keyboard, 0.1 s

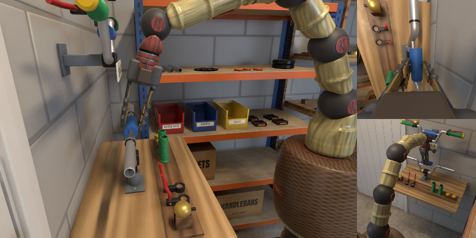R -138 215 617, -28 96 -5, -94 -28 -18, 36. Base. Camera 435, 0 32 95, 100 0 0

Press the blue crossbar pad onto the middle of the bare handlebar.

> a1 f1 x8
